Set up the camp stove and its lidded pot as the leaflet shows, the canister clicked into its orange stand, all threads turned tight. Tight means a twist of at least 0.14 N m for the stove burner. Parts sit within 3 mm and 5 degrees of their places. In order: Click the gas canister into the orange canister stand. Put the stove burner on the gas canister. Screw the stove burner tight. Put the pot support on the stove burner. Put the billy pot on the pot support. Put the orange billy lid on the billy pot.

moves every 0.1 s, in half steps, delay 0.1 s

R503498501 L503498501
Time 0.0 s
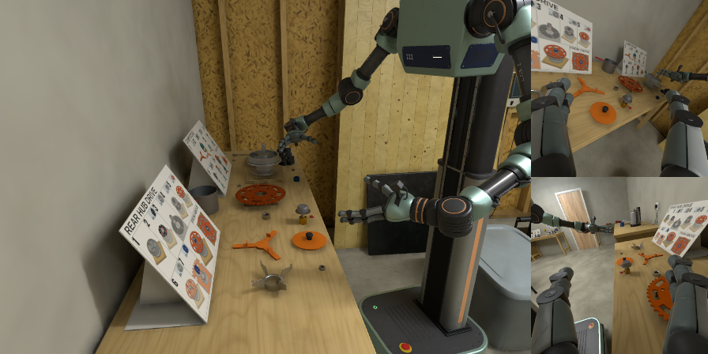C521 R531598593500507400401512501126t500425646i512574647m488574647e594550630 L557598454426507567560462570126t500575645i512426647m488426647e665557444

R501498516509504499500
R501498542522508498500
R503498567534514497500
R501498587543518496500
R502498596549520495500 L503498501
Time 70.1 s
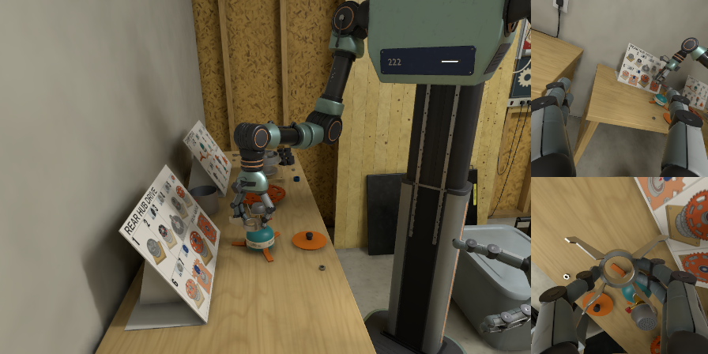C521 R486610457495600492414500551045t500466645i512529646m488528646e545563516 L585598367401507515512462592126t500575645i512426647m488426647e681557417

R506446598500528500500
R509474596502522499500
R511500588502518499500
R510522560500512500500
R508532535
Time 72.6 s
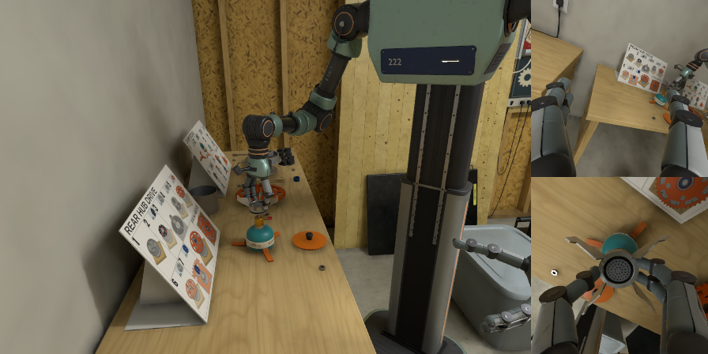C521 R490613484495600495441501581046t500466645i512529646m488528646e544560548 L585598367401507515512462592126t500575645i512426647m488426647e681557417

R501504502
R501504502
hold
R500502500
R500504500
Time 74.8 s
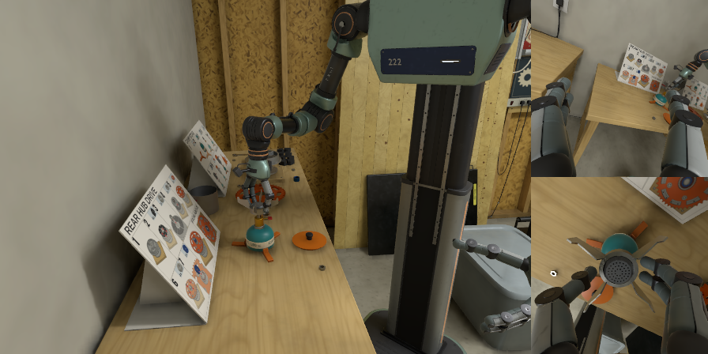C521 R489611484494600494441501581072t500453645i512543647m488543647e542559549 L585598367401507515512462592126t500575645i512426647m488426647e681557417

R468416525492498503500t500475500i500527500m500527500
R445440545489496505500i500519499
R427470556484496505500i500510499m500510499
R416490568483496506500
R412504573483496506500
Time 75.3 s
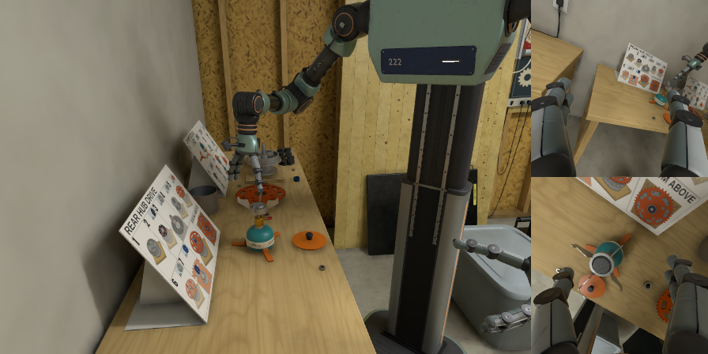C521 R476596493490598485438506579126t500425645i512573646m488574647e523534572 L585598367401507515512462592126t500575645i512426647m488426647e681557417

R410516579484496505500
R413526582487498506500
R418532583489498509500
R423536587490498514500
R429538593489498516500
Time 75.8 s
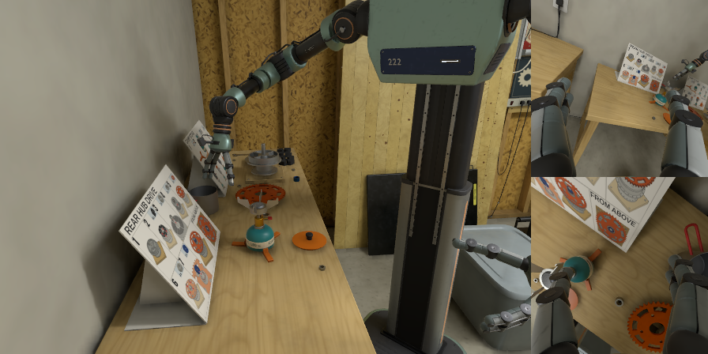C521 R455601512486595474436511576126t500425645i512574646m488574647e516516579 L585598367401507515512462592126t500575645i512426647m488426647e681557417

R436538600491498520500
R447536603492498524500
R456532606491500527500
R467530604490502525500
R478530595491502523500
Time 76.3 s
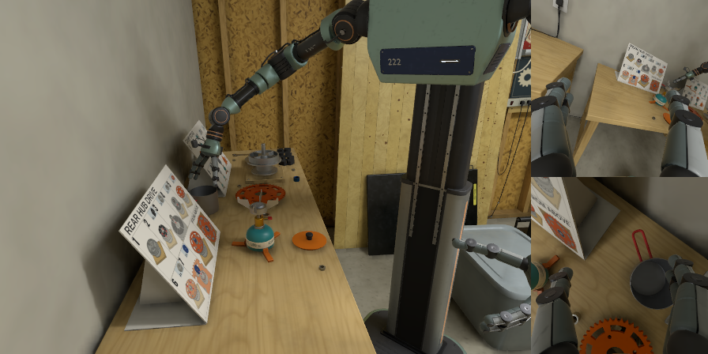C521 R438611539469589465433506574126t500425645i512574646m488574647e519516582 L585598367401507515512462592126t500575645i512426647m488426647e681557417

R485534574493502519500
R491538546496502512500
R498532523498500508500
R502514506
hold
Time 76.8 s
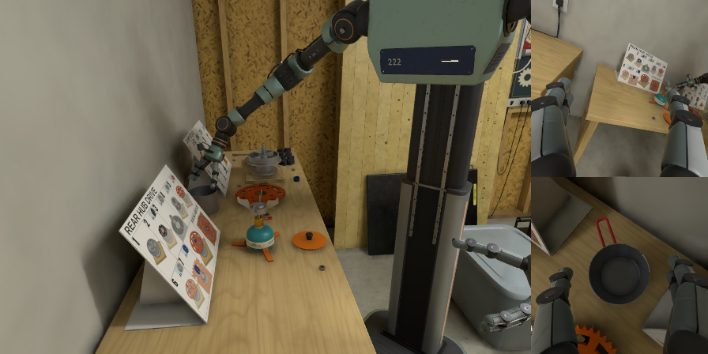C521 R434621556457581461434501575126t500425645i512574646m488574647e523526579 L585598367401507515512462592126t500575645i512426647m488426647e681557417

hold
hold
hold
hold
R504496500
hold
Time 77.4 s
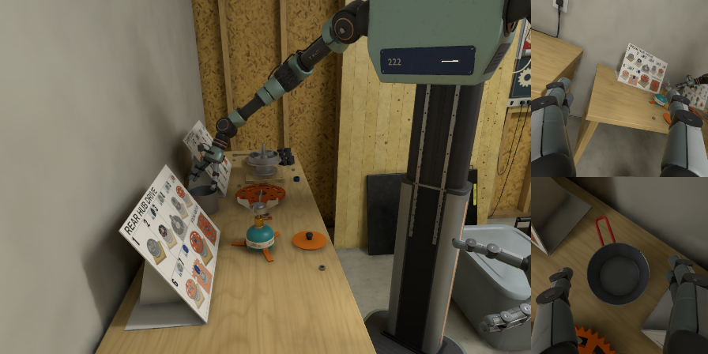C521 R434621556456581461434500575126t500425645i512574646m488574647e523526579 L585598367401507515512462592126t500575645i512426647m488426647e681557417

hold
R503500501
R503516498498504501500
R503532498498506501500
R503542498500506500500
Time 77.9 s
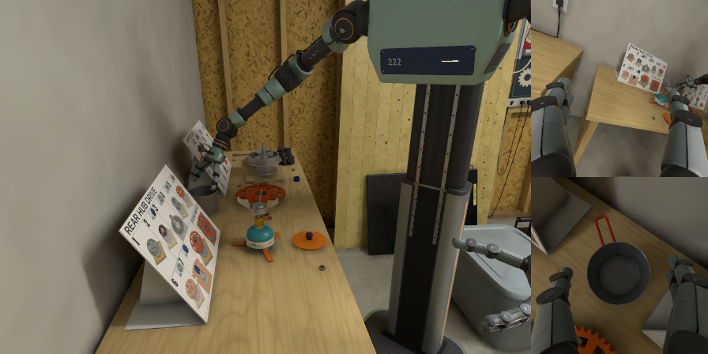C521 R434622556456581461435500576126t500425645i512574646m488574647e524528578 L585598367401507515512462592126t500575645i512426647m488426647e681557417

R502546499500504500500
R502540499
R504534500
R503518501
R503504501
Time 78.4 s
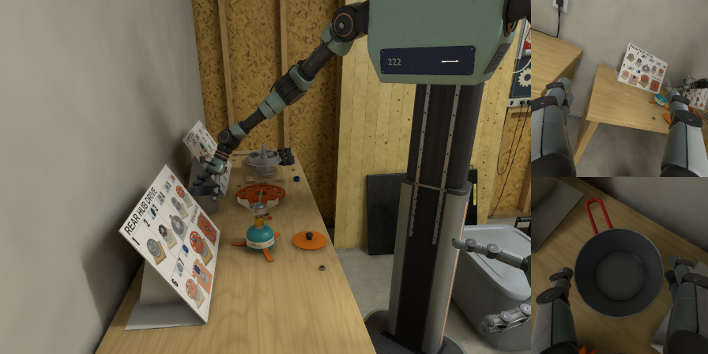C521 R434634555455581462437501577126t500425645i512574646m488574647e523538567 L585598367401507515512462592126t500575645i512426647m488426647e681557417

hold
hold
Rt500504500i500495500m500496500
Rt500505500m500495500
Rt500505500i500495500m500495500
Rt500504500i500495500m500495500
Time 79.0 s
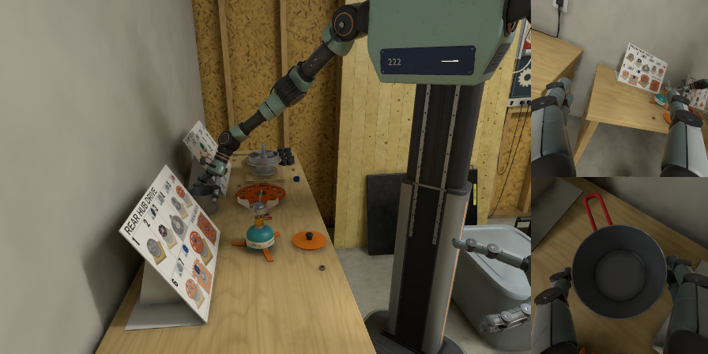C521 R434634555455581462437501577120t500431646i512567647m488568647e523538567 L585598367401507515512462592126t500575645i512426647m488426647e681557417

Rt500504500i500495500m500495500
Ri500495500m500496500
Rt500503500i500496500m500496500
Rt500503500i500496500m500496500
Rt500503500i500496500m500496500
Rt500503500i500496500m500496500
Ri500501500m500496500
Ri500498500m500498500
Rt500511502i500491501m500492501
Rt500520502i500484501m500486501
R501494502t500522502i500483502m500484502 L499496503
R501472502t500523501i500482501m500482501 L484486512494508499500
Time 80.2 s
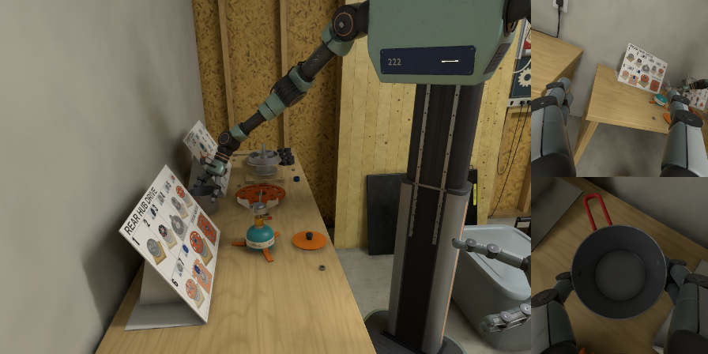C521 R434634555455581462437501577104t500438646i512559647m488559647e523538567 L585598367401507515512462592126t500575645i512426647m488426647e681557417

R504448502 L465474523488516496500
R522444490500504500500i500482501m500482501 L449460532485524495500
R543452477500508500500 L441456538484526494500
R552466469500510500500 L432452541480530494500
R554480465500510500500 L421444548476536492500
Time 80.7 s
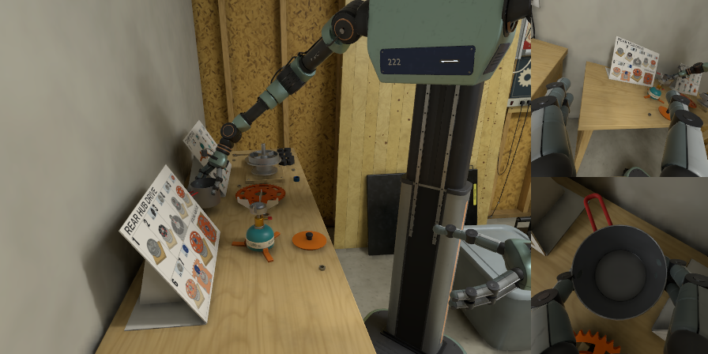C521 R439623553453581465440500580103t500439646i512558647m488559647e527523584 L572590375406514532527472592126t500575645i512426647m488426647e673560416

R546490468497508499500 L415440550475538490500
R534494476497506499500 L414438551475536490500
R529496482500506500500 L416438554475536490500
R528496484500504500500 L417436556473536491500
R528494484497504499500 L417436556475534490500
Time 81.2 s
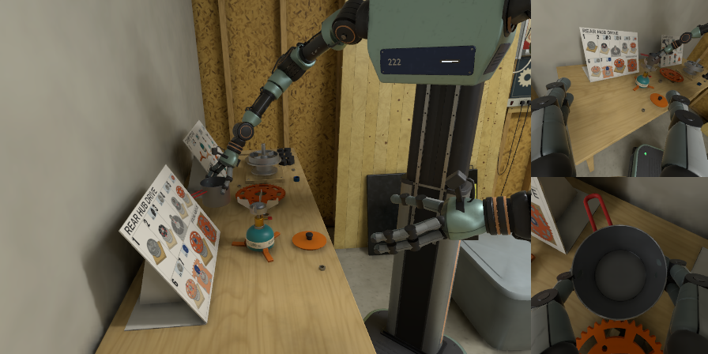C521 R448622546451581468445500584103t500439646i512558647m488559647e527517587 L551576388421529554553488584126t500575645i512426647m488426647e652562415

R528494484497504499500 L415434557475532490500
R525494484500504500500 L423438554480526491500
R527494483500506500500 L428442551486520493500
R536494479500508500500 L442452542490512495500
R545492471500508500500 L460466530494506499500
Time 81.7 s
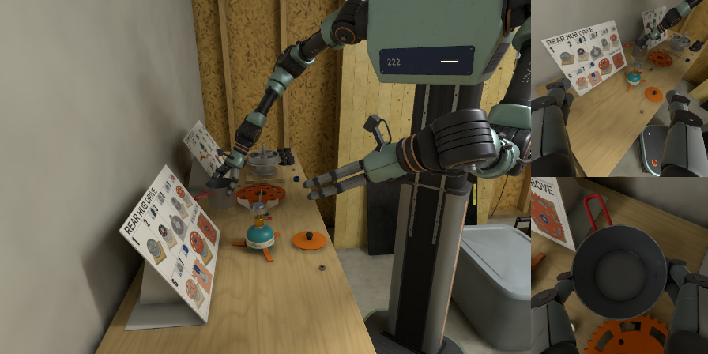C521 R454622542450581469448501586103t500439646i512558647m488559647e528515589 L529560404440547565573499569126t500575645i512426647m488426647e619556419

R556486457500508500500 L475476521
R568478435498510501500 L491486508
R561466418500510500500 L500494500500500500500
R522444412500506500500
R483424418500506500500
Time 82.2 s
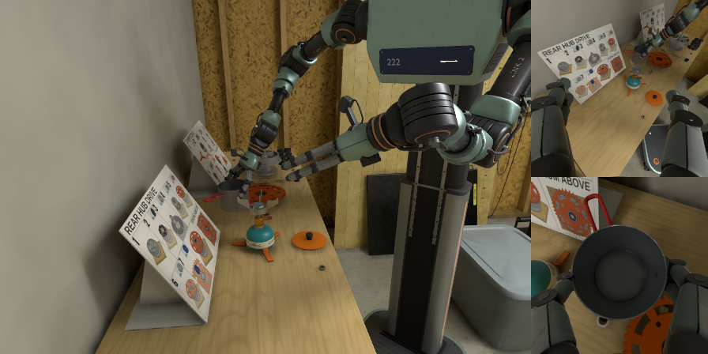C521 R469617525447581474456501590103t500438646i512558647m488559647e530515590 L523555408442549565575500566126t500575645i512426647m488426647e611552422

R462412427500512500500
R463408431500520500500
R476404432500530500500
R499408432500536500500
R526424436501534502500
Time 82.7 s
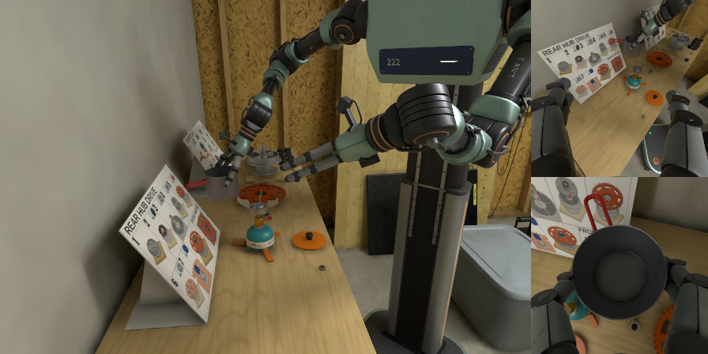C521 R460596508444581483471500596103t500439646i512558647m488559647e521514584 L522555408442549565575500566126t500575645i512426647m488426647e611552422

R544436439499530503500
R558456446498522501500
R569476451500514500500
R573490458501510502500
R578500462501506502500
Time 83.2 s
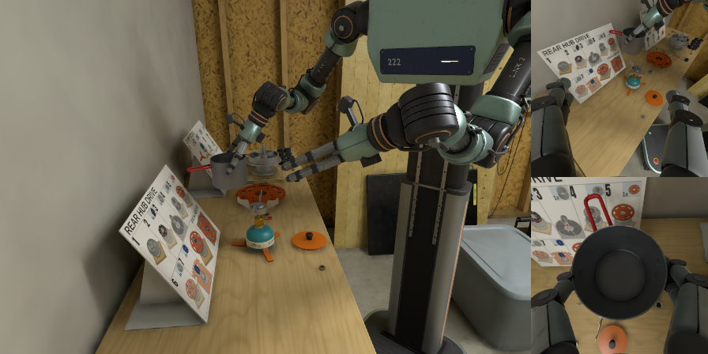C521 R471582492442581496494500600103t500439646i512558647m488559647e539550565 L523555408442549565575500566126t500575645i512426647m488426647e611553422

R581510467500504500500
R571520474500502500500
R552528481
R530526491
hold
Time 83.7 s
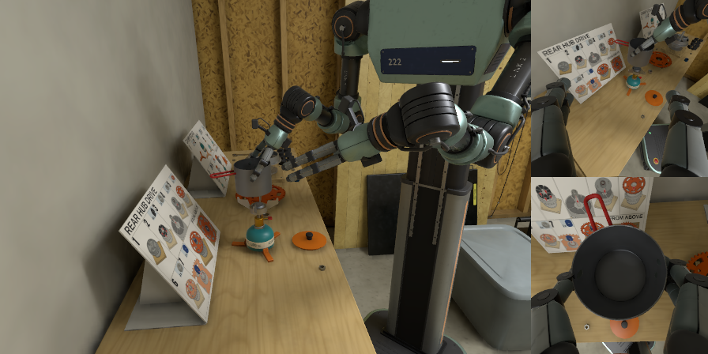C521 R490587483442581498497500600103t500439646i512558647m488559647e575565541 L523555408442549565575500566126t500575645i512426647m488426647e611553422

R501502502
hold
hold
hold
L506498501
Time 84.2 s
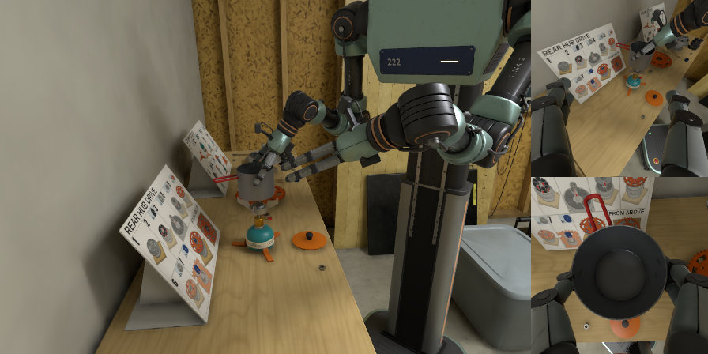C521 R490588483442581498497500600103t500439646i512558647m488559647e575565541 L523555408442549565575500566126t500575645i512426647m488426647e611552422

L508496502
hold
hold
hold
R503498501
R503502501
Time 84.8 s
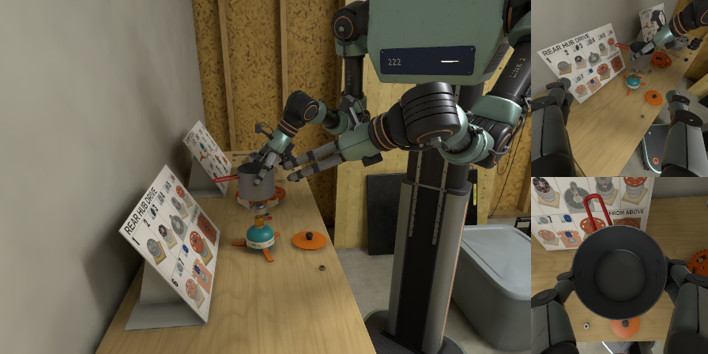C521 R490588483442581498497500600103t500439646i512558647m488559647e575565541 L523555408442549565575500566126t500575645i512426647m488426647e611553422

R503506501501502502500
R503506501
R503506501
R503508501
R503510501
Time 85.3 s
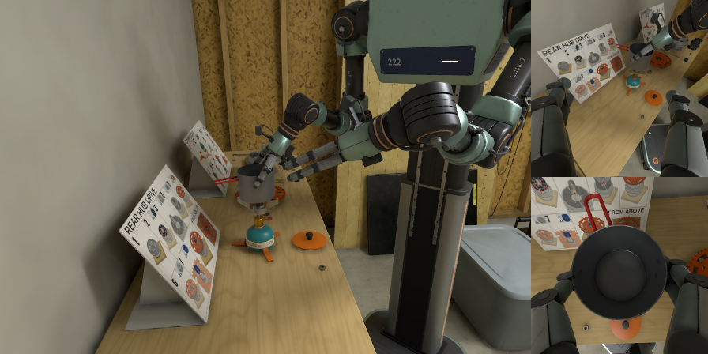C521 R490590483441581499498500600103t500439646i512558647m488559647e576565540 L523555408442549565575500566126t500575645i512426647m488426647e611553422

R503508501
R503508501
R503506501
hold
R503500501
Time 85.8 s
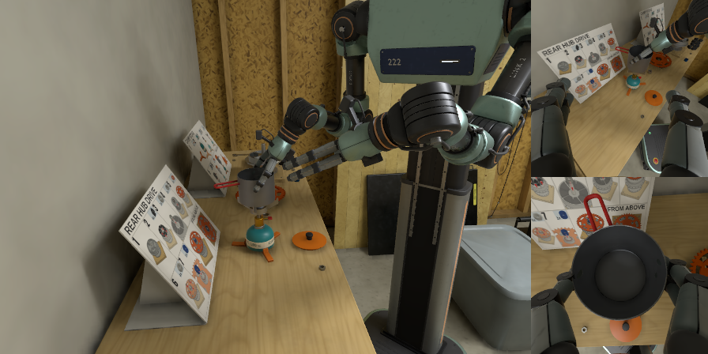C521 R490593483441581499498500600103t500439646i512558647m488559647e577565540 L523555408442549565575500566126t500575645i512426647m488426647e611553422

R501502502
R501504502
R503498501
hold
hold
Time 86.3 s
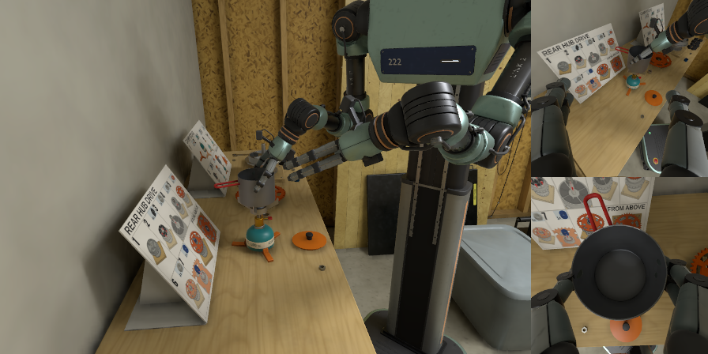C521 R490593483441581499498500600103t500439646i512558647m488559647e578564540 L523555408442549565575500566126t500575645i512426647m488426647e611553422

hold
R501498502
hold
Rt500519501i500484501m500484501
Rt500508501i500494501m500493501
Rt500499500i500501500m500501500
Rt500498500i500502500m500502500
Rt500498500i500503500m500503500
Rt500497500i500504500m500504500
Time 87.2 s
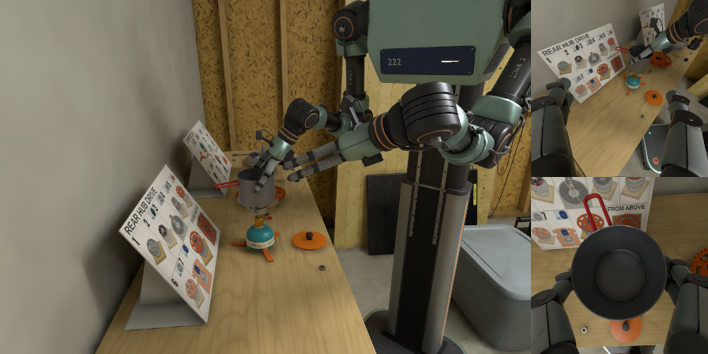C521 R490593483441581499498500600108t500436645i512561647m488561647e577564541 L523555408442549565575500566126t500575645i512426647m488426647e611553422

Rt500491500i500510500m500510500
Rt500490500i500512500m500512500
hold
R503486501
R503470501
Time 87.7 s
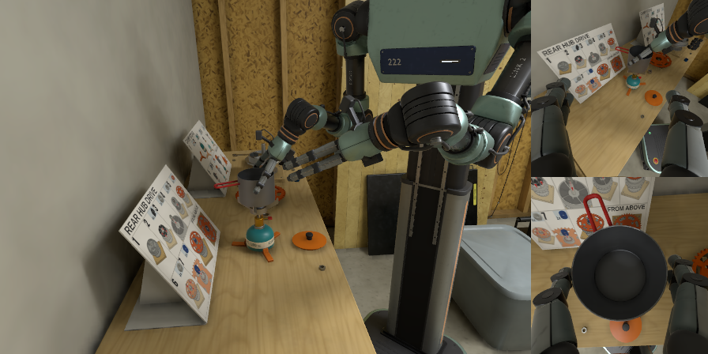C521 R490593483441581499498500600126t500425645i512574647m488574647e577564540 L523555408442549565575500566126t500575645i512426647m488426647e611553422

R503460501
R501456502
R501468502
hold
R503496501
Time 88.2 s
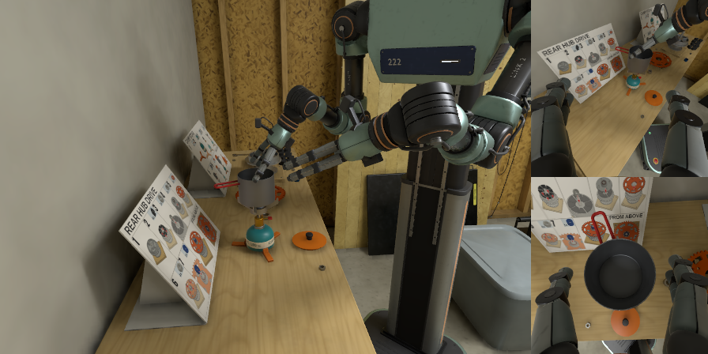C521 R490584483441581499498500600126t500425645i512574647m488574647e575565539 L523555408442549565575500566126t500575645i512426647m488426647e611553422

hold
Rt500503500i500497500m500497500
R511488498506492494500t500511500i500489500m500489500
R522474493514482484500t500512500i500489500m500488500
R533464496523478476500t500511500i500489500m500489500
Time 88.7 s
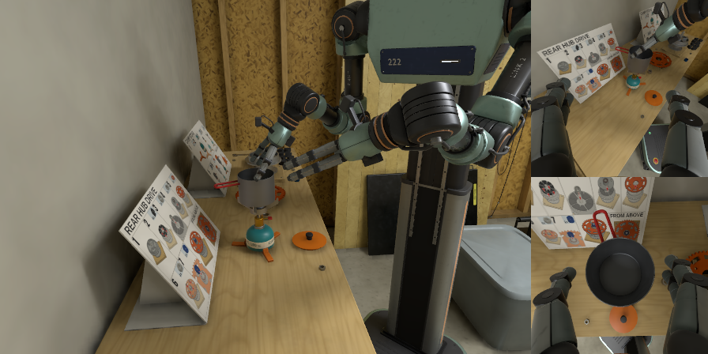C521 R491582483444583499494497600118t500432646i512567647m488567647e574565538 L523555408442549565575500566126t500575645i512426647m488426647e611553422

R544464502529478472500t500508500i500490500m500490500
R558500517526480469500t500506500i500489500m500489500
R567550531518484472500t500505500i500490500m500489500
R571576540511480476500t500506500i500490500m500489500
R575582540507472477500t500507500i500489500m500489500
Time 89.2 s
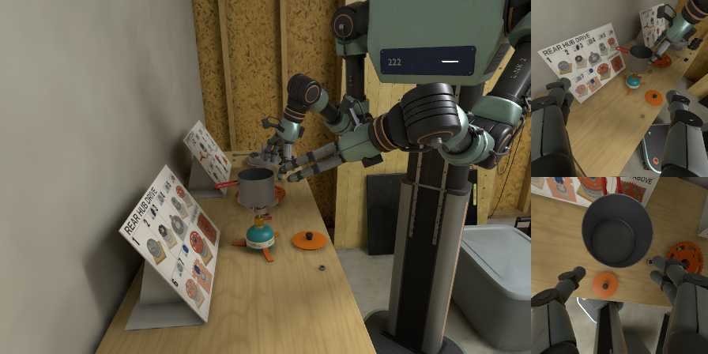C521 R506585486465593508472482594090t500444646i512551647m488550647e575566531 L523555408442549565575500566126t500575645i512426647m488426647e611553422

R572586523501466480500t500508500i500489500m500489500
R567594505495462482500t500508500i500489500m500490500
R559602493490464485500t500508500i500495500m500495500
R549602488486472490500t500509500i500495500m500496500
R542602487486478493500t500508500
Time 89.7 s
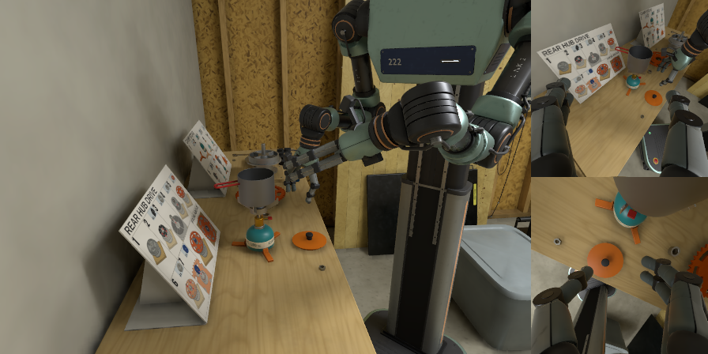C521 R523610489480598497442490581065t500455646i512538647m488537647e590561546 L524555408442549565575500566126t500575645i512426647m488426647e611553422

R533596488487484494500t500499499i500496499m500497499
R523580492490488495500t500505499i500493499m500493499
R514560496493494497500t500501500i500499500m500499500
R506532498496498500500t500509499i500496499m500495499
R502512499t500502500i500503500m500503500
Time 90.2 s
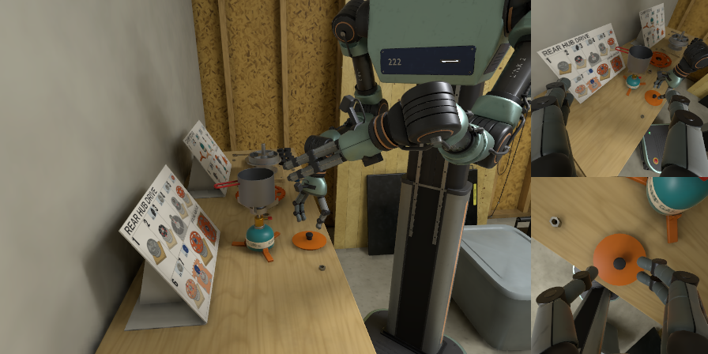C521 R529632486485598487433500575054t500462645i512532647m488532646e593558549 L523555408442549565575500566126t500575645i512426647m488426647e611553422

Rt500501500
hold
Rt500502500i500498500m500498500
R502514503t500505500i500495500m500495500
R503536505500498500500
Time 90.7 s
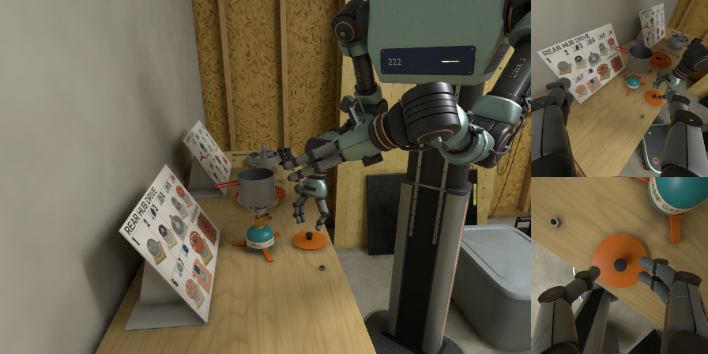C521 R529633486485598486433500574051t500465645i512533646m488533646e593558550 L523555408442549565575500566126t500575645i512426647m488426647e611553422

R503546505t500505500i500495500m500495500
R501540502t500505500i500495500m500495500
R503526501t500505500
R503508501t500505500i500496500m500496500
Rt500505500i500496500m500496500
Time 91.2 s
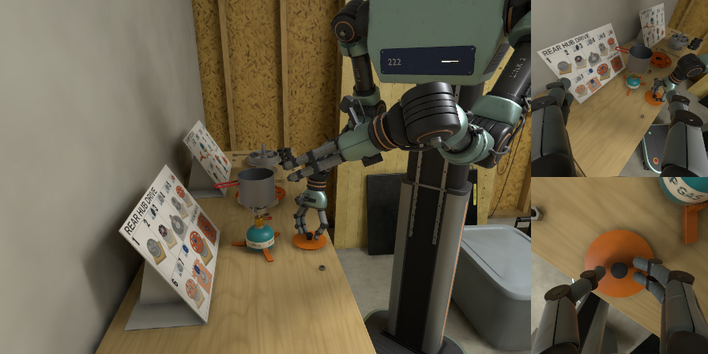C521 R530643487485598486433500574036t500473645i512526646m488526646e591559549 L523555408442549565575500566126t500575645i512426647m488426647e611553422

Rt500505500i500496500m500496500
Rt500505500i500496500m500496500
Rt500504500i500496500m500496500
Rt500504500i500496500m500496500
Rt500504500i500496500m500496500
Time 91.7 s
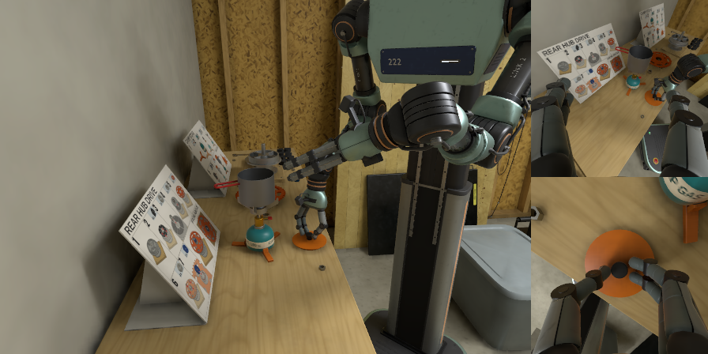C521 R530642487485598486433500574023t500480645i512520646m488520646e591559549 L523555408442549565575500566126t500575645i512426647m488426647e611553422

Rt500504500i500496500m500496500
Rt500504500i500496500m500496500
Rt500499500i500496500m500496500
Rt500502499i500499499m500499499
R501500502t500508497i500495498m500495498
Rt500515494i500492497m500492497
